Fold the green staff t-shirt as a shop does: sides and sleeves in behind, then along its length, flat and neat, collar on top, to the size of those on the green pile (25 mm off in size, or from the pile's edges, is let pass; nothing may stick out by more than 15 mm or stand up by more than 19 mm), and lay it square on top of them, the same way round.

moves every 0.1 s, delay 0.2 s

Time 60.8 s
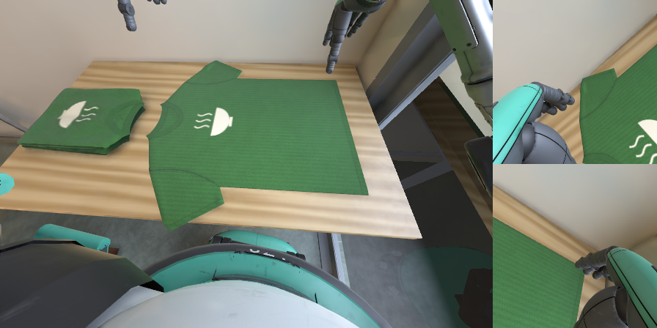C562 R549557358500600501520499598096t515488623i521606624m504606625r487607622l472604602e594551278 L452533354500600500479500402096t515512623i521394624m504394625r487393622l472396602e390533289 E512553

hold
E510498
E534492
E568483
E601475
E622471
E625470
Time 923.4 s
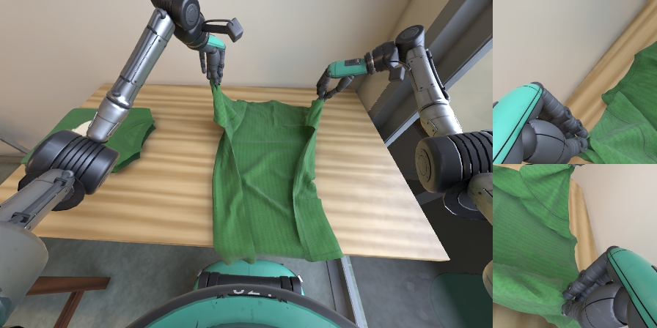C555 R565583380479597514408476531000t515538625i522551626m504549626r488547622l472549610e585554289 L475565376490599511471507405000t515461625i521450626m503451626r487453622l472451609e422561294 E503546

L471500502501496505500
L472503501501496505500
L473506501501497504500
L476507501501497504500
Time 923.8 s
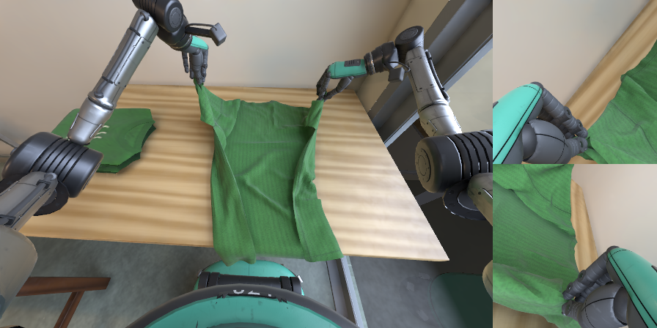C555 R565583380479597514408476531000t515538625i522551626m504549626r488547622l472549610e585554289 L463566377483598511477507403000t515461625i521450626m503451626r487453622l472451609e416560291 E503546

L477509501501497504500
L479511500500497504500
L481510500501498503500
L484509500501498503500
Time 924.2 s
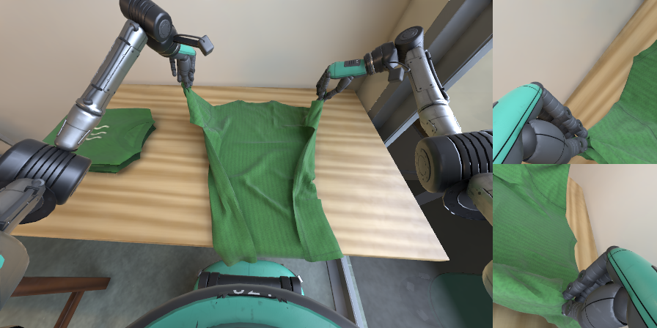C555 R565583380479597514408476531000t515538625i522551626m504549626r488547622l472549610e585554289 L453570377477597511480507402000t515461625i521450626m503451626r487453622l472451609e411561288 E503546

L487507500
L492504500
L497501500500500501500
hold
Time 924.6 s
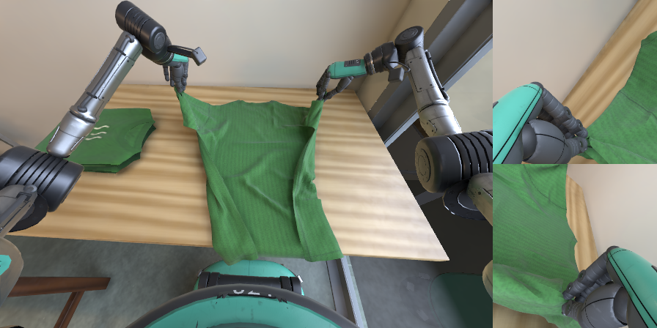C555 R565583380479597514408476531000t515538625i522551626m504549626r488547622l472549610e585554289 L448573377475596512482507402000t515461625i521450626m503451626r487453622l472451609e408562286 E503546

hold
hold
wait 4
L504497500500500499500
L508494499499501498500
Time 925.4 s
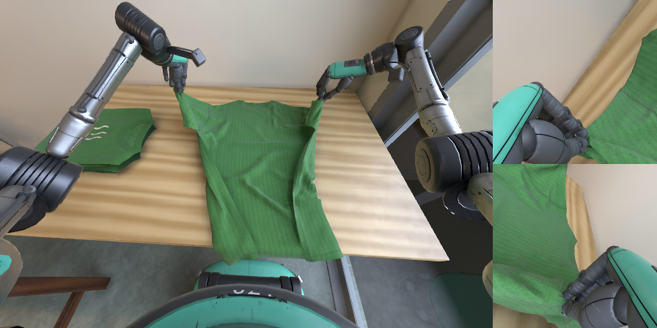C555 R565583380479597514408476531000t515538625i522551626m504549626r488547622l472549610e585554289 L448573377474596512482507402000t515461625i521450626m503451626r487453622l472451609e408562286 E503546

L511491499
L512490499499501498500
L514490500499502498500
L515490500499502498500
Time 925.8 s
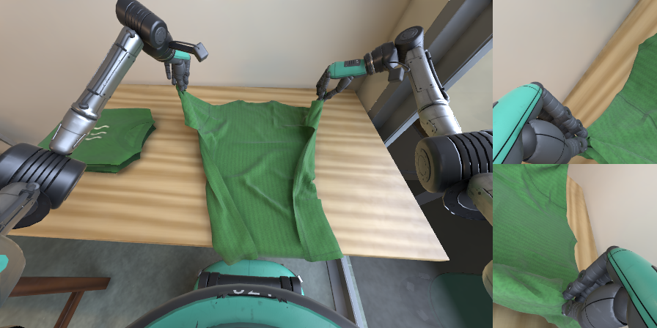C555 R565583380479597514408476531000t515538625i522551626m504549626r488547622l472549610e585554289 L452570377476597511481506402000t515461625i521450626m503451626r487453622l472451609e411561288 E503546

L516490499499502498500
L517490499499502497500
L519491499499502496500
L520491499499502496500
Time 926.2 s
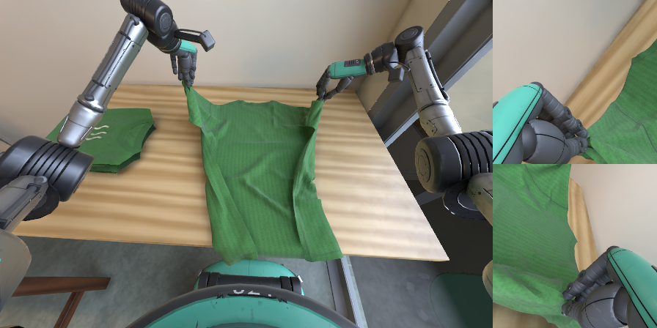C555 R565583380479597514408476531000t515538625i522551626m504549626r488547622l472549610e585554289 L458566377480597510478505403000t515461625i521450626m503451626r487453622l472451609e414560291 E503546

L521492499499502496500
L522493499498502496500
L524494499498502496500
L525494499498503496500
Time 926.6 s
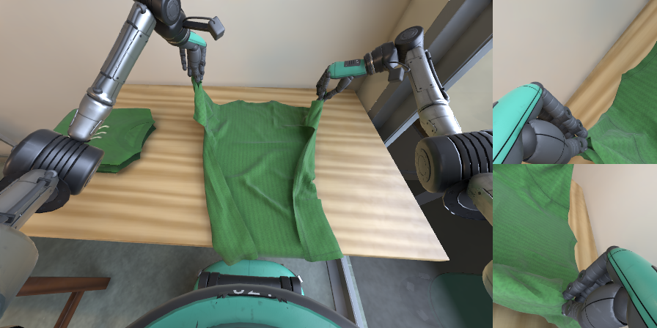C555 R565583380479597514408476531000t515538625i522551626m504549626r488547622l472549610e585554289 L467563377486599508476505403000t515461625i521450626m503451626r487453622l472451609e419559294 E503546

L526496499498503495500
L526497499498503495500
L526500499498503495500
L526502499498503496500
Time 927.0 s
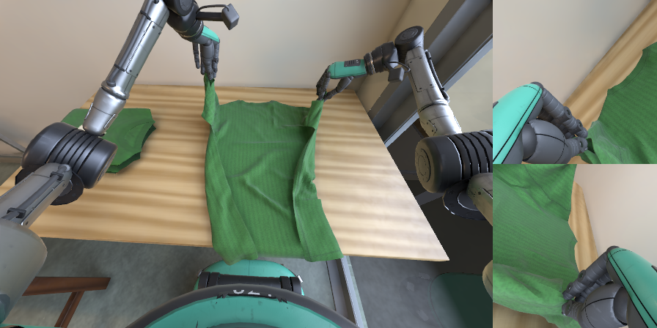C555 R565583380479597514408476531000t515538625i522551626m504549626r488547622l472549610e585554289 L478561376492600506472503404000t515461625i521450626m503451626r487453622l472451609e426558296 E503546

L526504499497503496500
L527505499497503495500e513498504
L527507499497503495500
L526509499497503496500
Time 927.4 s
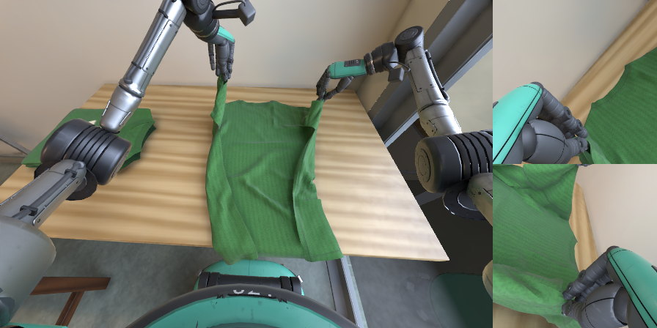C555 R565583380479597514408476531000t515538625i522551626m504549626r488547622l472549610e585554289 L489563376498600502468501405000t515461625i521450626m503451626r487453622l472451609e432558298 E503546

L525510499498503496500
L523511499498503496500
L522513499499502496500
L522515500499502496500
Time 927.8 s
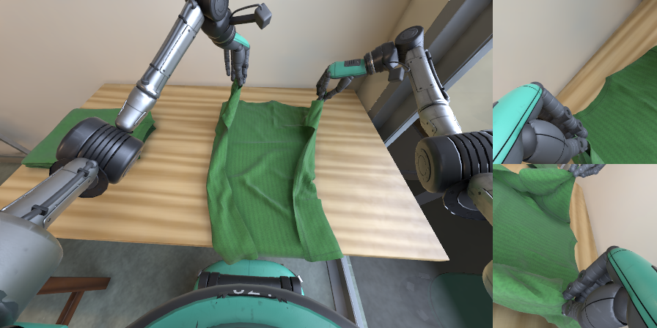C555 R565583380479597514408476531000t515538625i522551626m504549626r488547622l472549610e585554289 L499567375504600498464500407000t515461625i521450626m503451626r487453622l472451609e437558298 E503546

L521518500499503496500
L519519500499503496500
L517519500499502496500
L516519500499502497500
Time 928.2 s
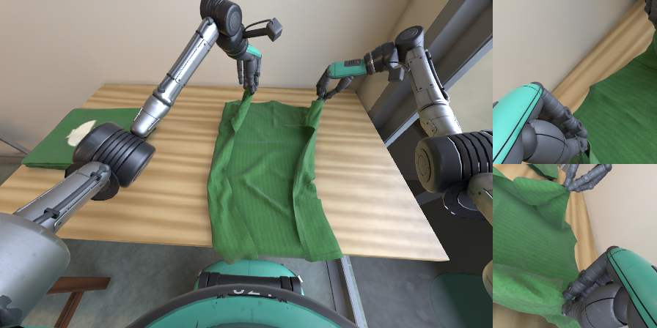C555 R565583380479597514408476531000t515538625i522551626m504549626r488547622l472549610e585554289 L508574375509599496461500408000t514461625i521450625m503451626r487453622l472451609e442561298 E503546

L514519500499502497500
L512519500499502497500
L511519500499502497500
L510518500499501498500
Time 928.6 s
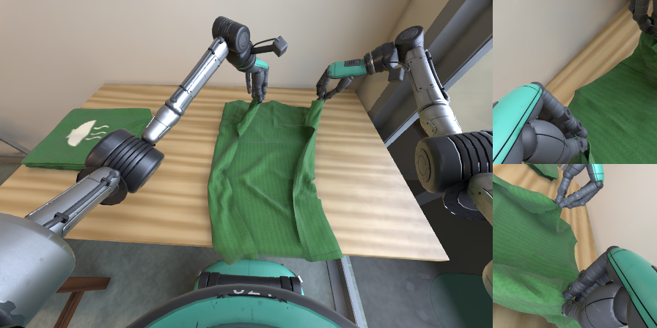C555 R565583380479597514408476531000t515538625i522551626m504549626r488547622l472549610e585554289 L514582375514599494458500409000t514461625i521450625m503451626r487453622l472451609e445564296 E503546

L509517500499501498500
L508517500499501498500
L506516500499501498500
L505515500
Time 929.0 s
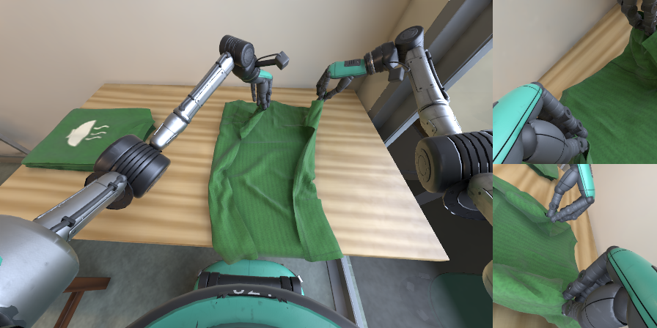C555 R565583380479597514408476531000t515538625i522551626m504549626r488547622l472549610e585554289 L518589375516598492456500410000t514461625i521450625m503451626r487453622l472451609e447566295 E503546

L504513500500500498500
L504512499
L502508500
hold
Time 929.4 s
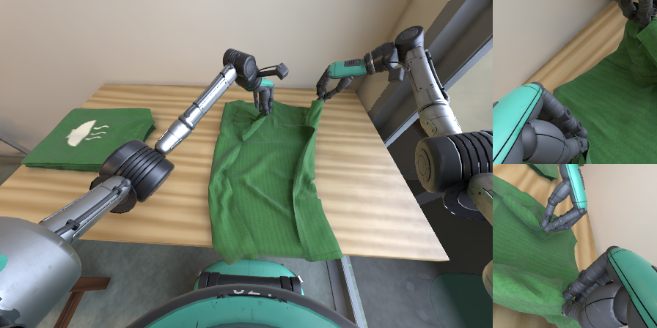C555 R565583380479597514408476531000t515538625i522551626m504549626r488547622l472549610e585554289 L520595375519598491456500410000t514461625i521450625m503451626r487453622l472451609e448568294 E503546

hold
L500499499500501500500
L500499499
hold
L500499500
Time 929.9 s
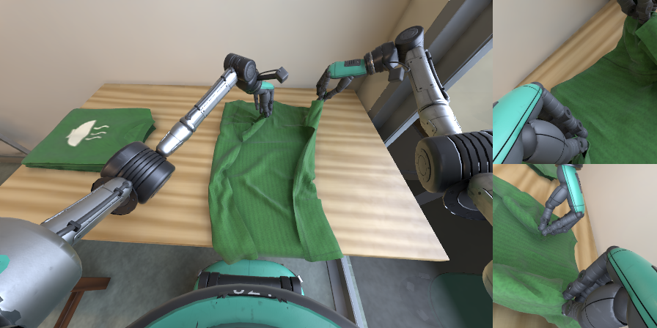C555 R565583380479597514408476531000t515538625i522551626m504549626r488547622l472549610e585554289 L521596375519598491455500410000t514461625i521450625m503451626r487453622l472451609e448568294 E503546

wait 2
L503500500
L505502501502500499500
L507503501503500498500
L507505501503500498500
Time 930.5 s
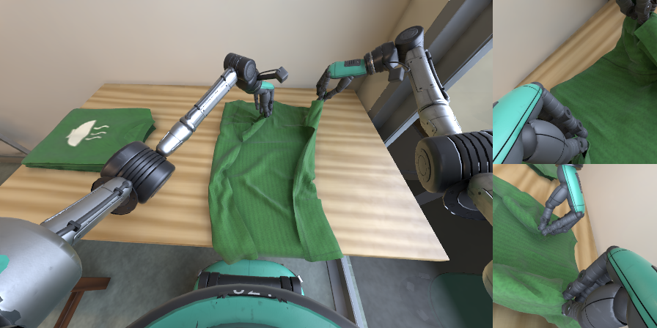C555 R565583380479597514408476531000t515538625i522551626m504549626r488547622l472549610e585554289 L521596376519598491455500411000t514461625i521450625m503451626r487453622l472451609e449568294 E503546

L509505500503500498500
L509507500504500498500
L509507500504500498500
L507507501504500498500
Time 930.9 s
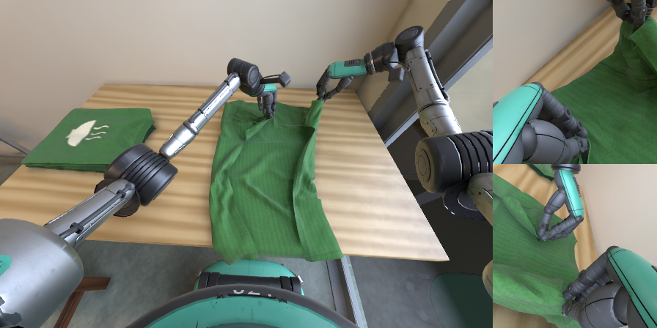C555 R565583380479597514408476531000t515538625i522551626m504549626r488547622l472549610e585554289 L525598376521598495455506411000t514461625i521450625m503451626r487453622l472451609e450570292 E503546

L507508501504500499500
L506509500505499499500
L505509500505499500500
L504508500504500500500
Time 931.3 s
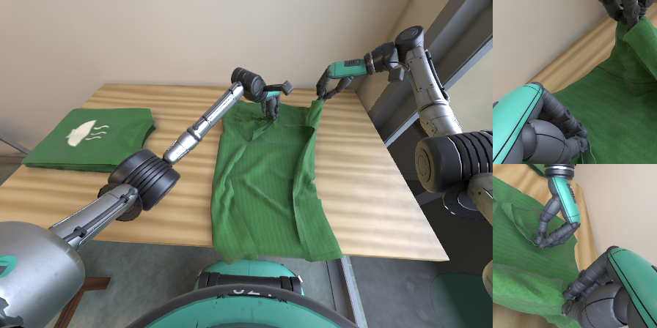C555 R565583380479597514408476531000t515538625i522551626m504549626r488547622l472549610e585554289 L528601377523597501456512411000t514461625i521450625m503451626r487453622l472451609e451573291 E503546

L504507499503500500500
L502506499503500500500
L501503500
L500501500
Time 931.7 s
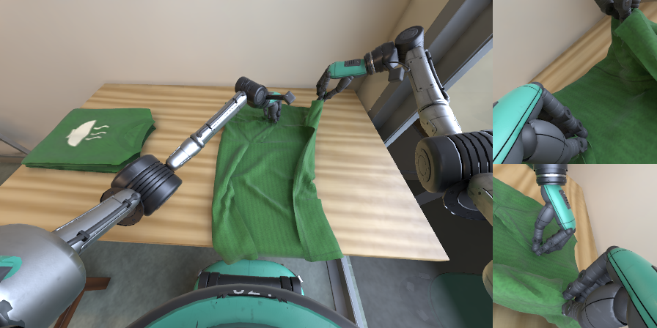C555 R565583380479597514408476531000t515538625i522551626m504549626r488547622l472549610e585554289 L529605377523597507456517412000t514461625i521450625m503451626r487453622l472451609e451575289 E503546

hold
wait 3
L501500499500500501500
L502500497
L504500495499500502500
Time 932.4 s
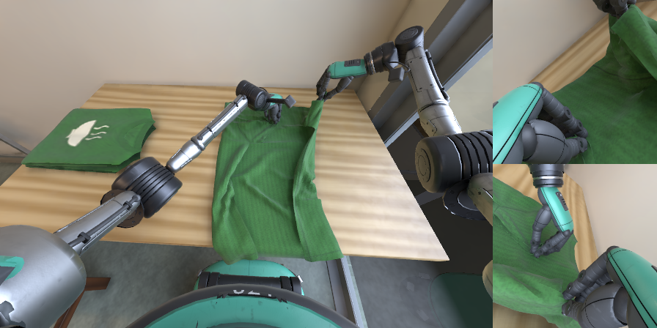C555 R565583380479597514408476531000t515538625i522551626m504549626r488547622l472549610e585554289 L530605377523597508456518412000t514461625i521450625m503451626r487453622l472451609e451575289 E503546

L504500495499499502500
L505500495499499502500
L504501495499500502500
L504501495
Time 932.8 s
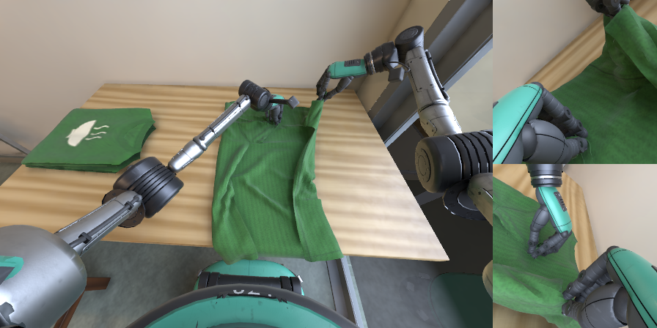C555 R565583380479597514408476531000t515538625i522551626m504549626r488547622l472549610e585554289 L531605375521598507456516411000t514461625i521450625m503451626r487453622l472451609e452575289 E503546

L503500496500500501500
L502499497500500501500
hold
hold
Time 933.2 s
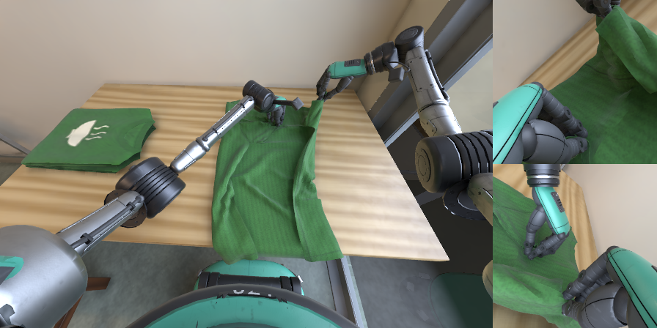C555 R565583380479597514408476531000t515538625i522551626m504549626r488547622l472549610e585554289 L532606374519598506456514411000t514461625i521450625m503451626r487453622l472451609e453575289 E503546

L500500500
hold
Lt501492497i500502499m501499499r500494500l499495500
Lt501504499i500488502m500488500r500487500l498488501
Lt501513500i500482501m501483500r499479500l499481501
Lt501516500i500482500m500486500r500484500l500486500
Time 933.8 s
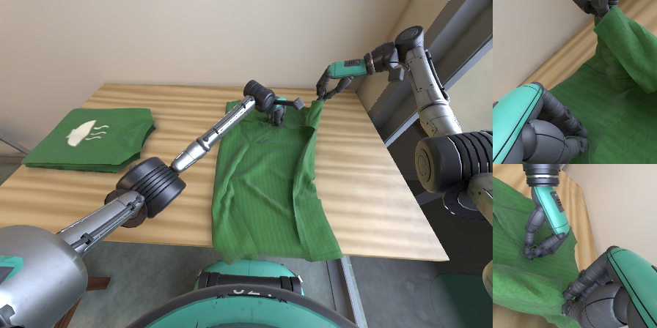C555 R565583380479597514408476531000t515538625i522551626m504549626r488547622l472549610e585554289 L532606373519598506456514411000t514461624i521448626m504448626r487448622l472446610e453575289 E503546

Lt500512500i500490498m500490499l501493499
Lt500505500i500496499r501496500l501495499
Lt500501500m500497500
hold
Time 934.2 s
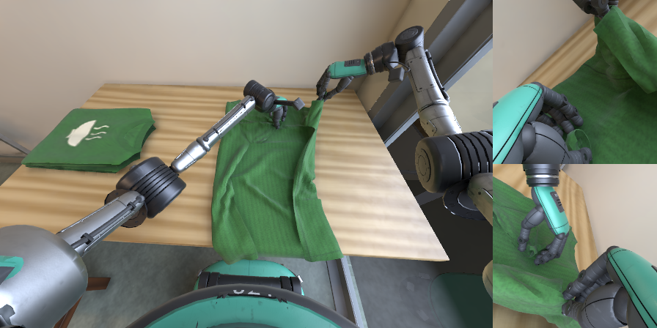C555 R565583380479597514408476531000t515538625i522551626m504549626r488547622l472549610e585554289 L532606373519598506456514411029t515476624i521431625m504432625r487432622l472432610e453575289 E503546

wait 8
L500498500
L501495500500500501500
L501493500499500502500
L501492499
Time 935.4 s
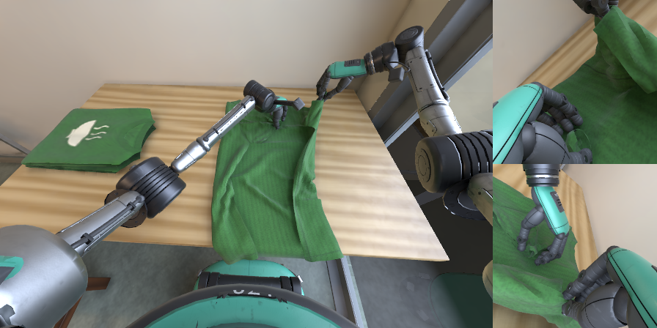C555 R565583380479597514408476531000t515538625i522551626m504549626r488547622l472549610e585554289 L532605373518598506456514411030t515476624i521431626m504431625r488431622l472429609e453574289 E503546

L501492500499499502500
L501493500
L501493500500500502500
L500494500
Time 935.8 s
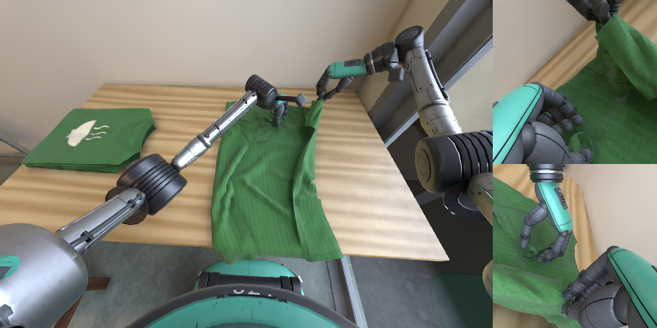C555 R565583380479597514408476531000t515538625i522551626m504549626r488547622l472549610e585554289 L533602373516599505456511411030t515476625i521431626m504431625r488431622l472429609e455572291 E503546

L501496500500500501500
hold
hold
hold
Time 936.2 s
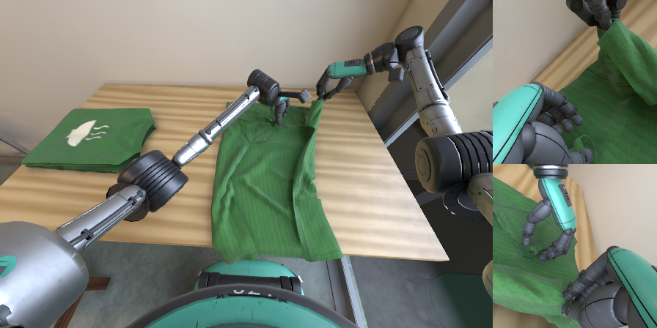C555 R565583380479597514408476531000t515538625i522551626m504549626r488547622l472549610e585554289 L533601373514599505456511411030t515476625i521431626m504431625r488431622l472429609e455571291 E503546

L499496499e497497503
L498491499500500501500e497496504
L497488498499500502500e498495504
L496487498499500502500
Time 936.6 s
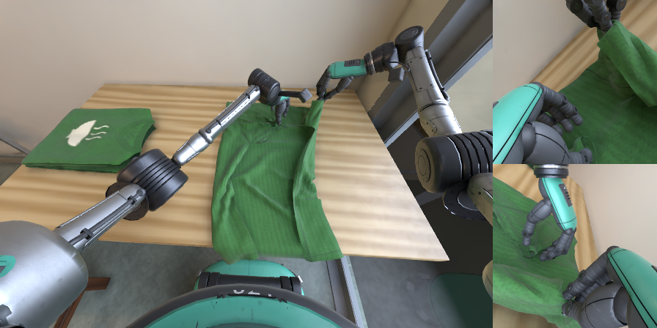C555 R565583380479597514408476531000t515538625i522551626m504549626r488547622l472549610e585554289 L533599373514599505456510411030t515476625i521431626m504431625r488431622l472429609e454571292 E503546

L495485498499500502500
L493485497
L492486497499500502500
L490487496
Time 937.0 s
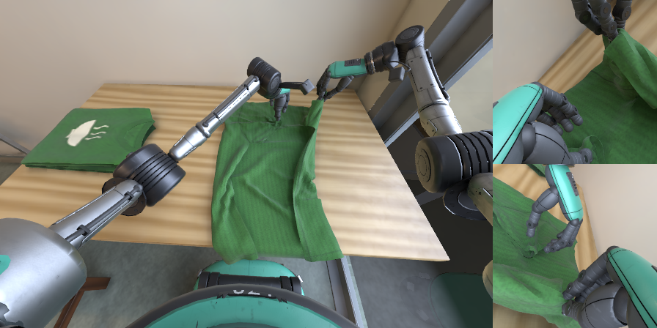C555 R565583380479597514408476531000t515538625i522551626m504549626r488547622l472549610e585554289 L530594372511599503456508411030t515476625i521431626m504431625r488431622l472429609e453569293 E503546

L488488496499500502500
L485489495
L482489495499500502500
L478490494
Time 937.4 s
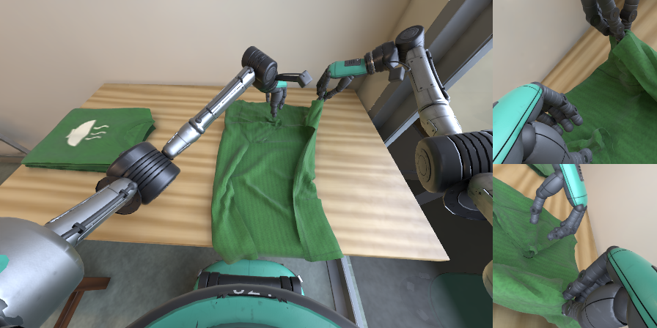C555 R565583380479597514408476531000t515538625i522551626m504549626r488547622l472549610e585554289 L526589371509600503456506411030t515476625i521431626m504431625r488431622l472429609e450569294 E503546

L474490493499500502500
L471490493e474499500
L468490493499500501500e471498500
L465491492498501501500
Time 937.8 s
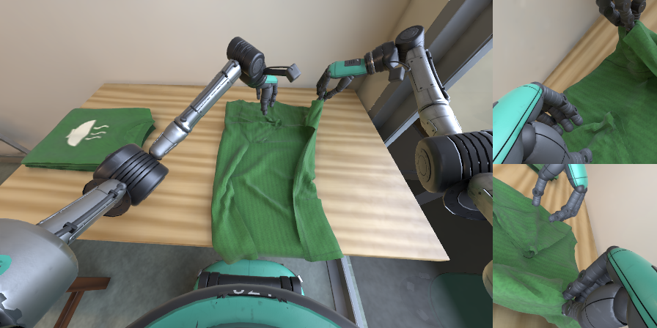C555 R565583380479597514408476531000t515538625i522551626m504549626r488547622l472549610e585554289 L515585368506600502456505411030t515476625i521431626m504431625r488431622l472429609e442569293 E503546

L463492491498501501500
L462493491
L461493492499500501500
L461495492
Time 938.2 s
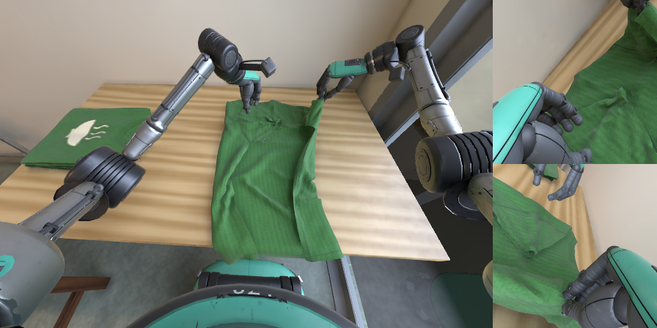C555 R565583380479597514408476531000t515538625i522551626m504549626r488547622l472549610e585554289 L501581365505600501455503411030t515476625i521431626m504431625r488431622l472429609e430570291 E503546

L461496492499501502500
L461497492
L463497492
L466498492499500500500
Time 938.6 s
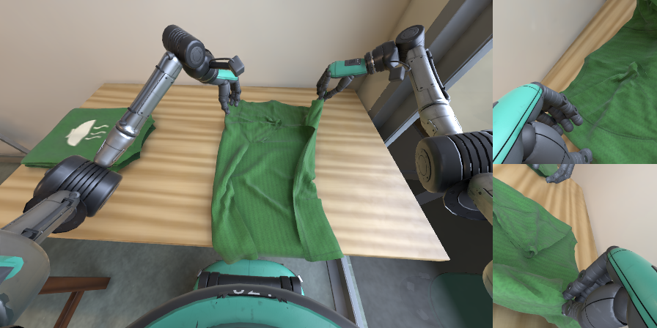C555 R565583380479597514408476531000t515538625i522551626m504549626r488547622l472549610e585554289 L484580361503600500454501411030t515476625i521431626m504431625r488431622l472429609e419571286 E503546

L470498493
L474499495
L484500497499500501500
hold
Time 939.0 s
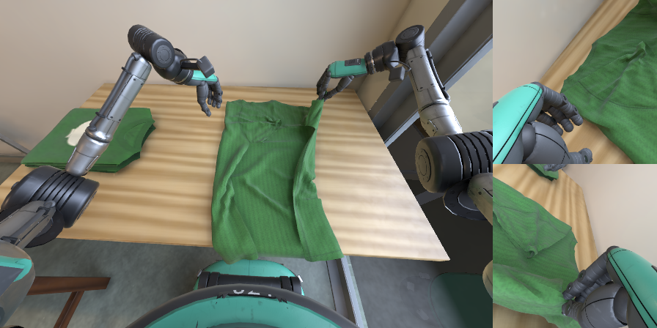C555 R565583380479597514408476531000t515538625i522551626m504549626r488547622l472549610e585554289 L472579359504600499454501411030t515476625i521431626m504431625r488431622l472429609e410571281 E503546

L500499500
hold
hold
hold
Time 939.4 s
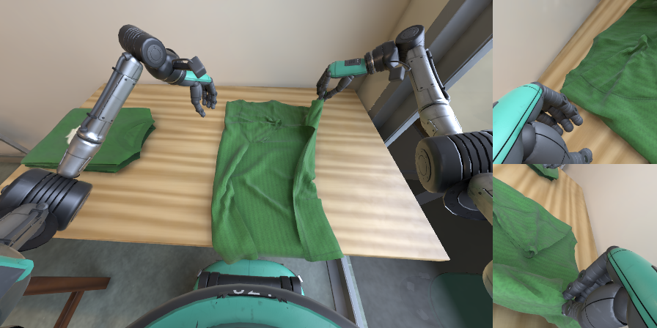C555 R565583380479597514408476531000t515538625i522551626m504549626r488547622l472549610e585554289 L470579358503600498454500411030t515476625i521431626m504431625r488431622l472429609e409571281 E503546

R499494499
R499489498500500499500
R499486497
R498485497499500499500
R496484498499500499500
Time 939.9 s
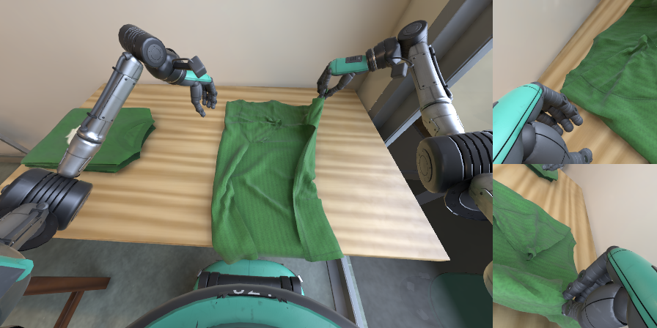C555 R565580380480597514408477531000t515538625i522551626m504549626r488547622l472549610e586554288 L470579358503600498454500411030t515476625i521431626m504431625r488431622l472429609e409571281 E503546

R495484498
R494485498500500499500
R493486498500500499500
R491487498
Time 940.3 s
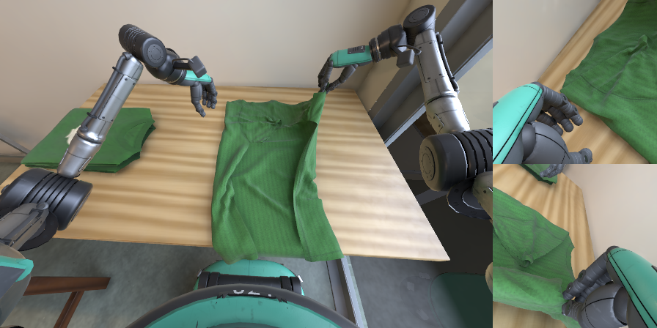C555 R563574379482597513407478531000t515538625i522551626m504549626r488547622l472549610e586552289 L470579358503600498454500411030t515476625i521431626m504431625r488431622l472429609e409571281 E503546

R489489498
R485491499
R480492500
R476492500
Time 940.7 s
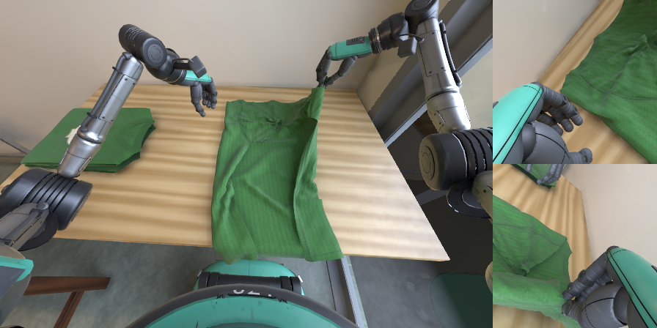C555 R558569378482598513407479531000t515538625i522551626m504549626r488547622l472549610e585552289 L470579358503600498454500411030t515476625i521431626m504431625r488431622l472429609e409571281 E503546

R474493500
R474495499
R474497499e494501502
R475499500e495502501
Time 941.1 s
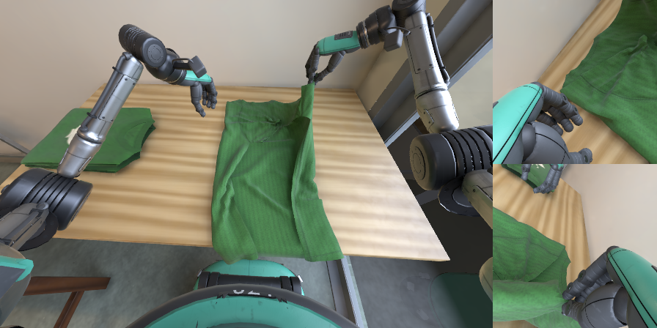C555 R548566378482598513407479531000t515538625i522551626m504549626r488547622l472549610e582554290 L470579358503600498454500411030t515476625i521431626m504431625r488431622l472429609e409571281 E503546

R476501500501500501500
R476504500501500502500
R475505500501500503500
R476506500500500503500
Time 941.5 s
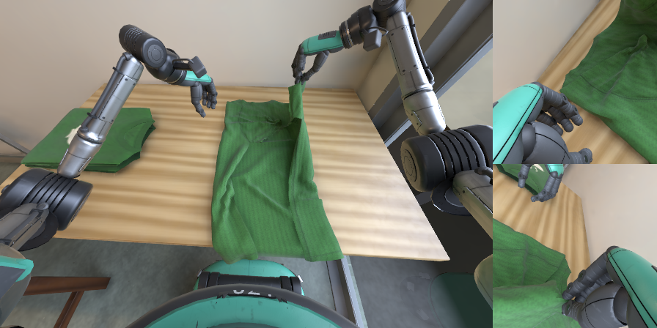C555 R538567378481597514407478531000t515538625i522551626m504549626r488547622l472549610e580555290 L470579358503600498454500411030t515476625i521431626m504431625r488431622l472429609e409571281 E503546

R477507500501500503500
R477507500501500503500
R478509500501500504500
R480509501501500504500
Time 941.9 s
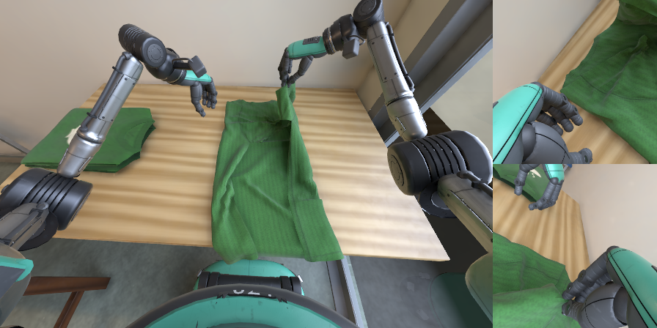C555 R528570378477596515408474530000t515538625i522551626m504549626r488547622l472549610e576559290 L470579358503600498454500411030t515476625i521431626m504431625r488431622l472429609e409571281 E503546

R481511501502500504500
R482513500502501503500
R482514500501500503500
R484515500501500504500
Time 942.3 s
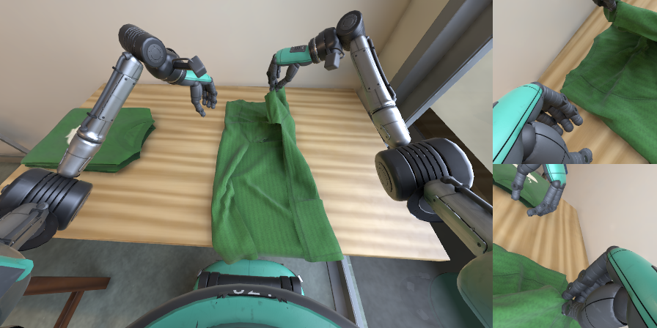C555 R520574379472595517410469530000t515538625i522551626m504549626r488547622l472549610e573563289 L470579358503600498454500411030t515476625i521431626m504431625r488431622l472429609e409571281 E503546

R485514500501500504500
R487515500502500504500
R488513500502500504500
R490514500501500504500
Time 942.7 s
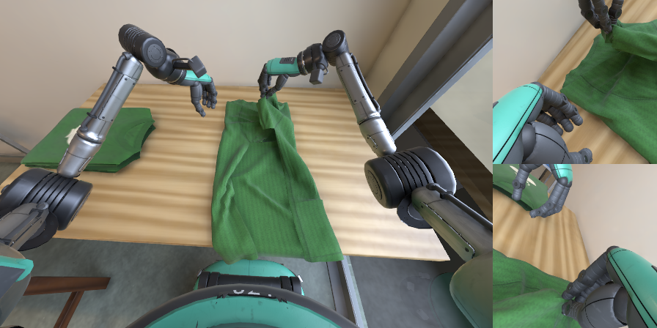C555 R513580379468593518412463529000t515538625i522551626m504549626r488547622l472549610e570566288 L470579358503600498454500411030t515476625i521431626m504431625r488431622l472429609e409571281 E503546

R491513500501500504500
R492514500501500503500
R494513500502501503500
R495511499501500503500
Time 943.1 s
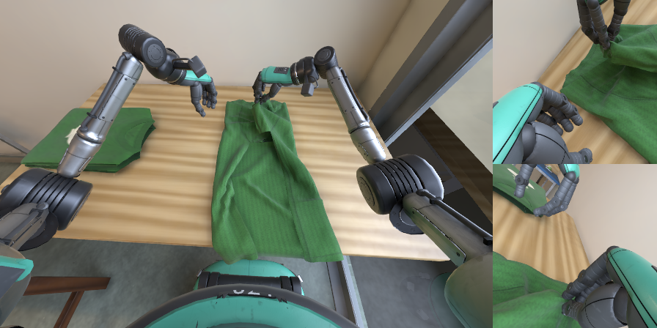C555 R509586379463591519414459529000t515538625i522551626m504549626r488547622l472549610e567570287 L470579358503600498454500411030t515476625i521431626m504431625r488431622l472429609e409571281 E503546

R495511499501500503500
R495510500501500503500
R496509500501500503500
R498505500
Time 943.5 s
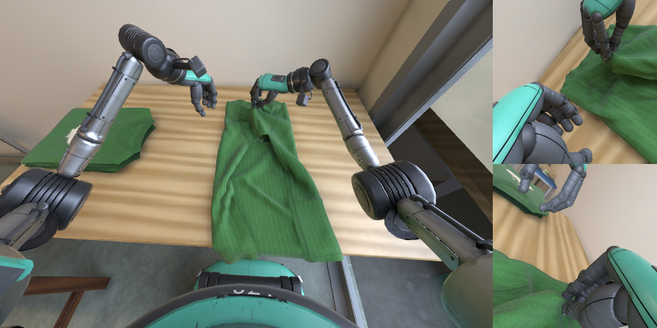C555 R507591379459589521416455528000t515538625i522551626m504549626r488547622l472549610e566572285 L470579358503600498454500411030t515476625i521431626m504431625r488431622l472429609e409571281 E503546

hold
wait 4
R501501500501500501500
R501503500501500502500
R501504500501500503500
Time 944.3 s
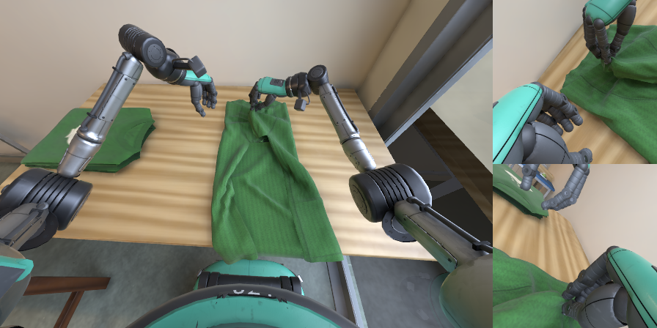C555 R507592379458588521416453528000t515538625i522551626m504549626r488547622l472549610e565573285 L470579358503600498454500411030t515476625i521431626m504431625r488431622l472429609e409571281 E503546

R500505500501500503500
R500506499501500504500
R500507499501500504500
R500507500501500504500
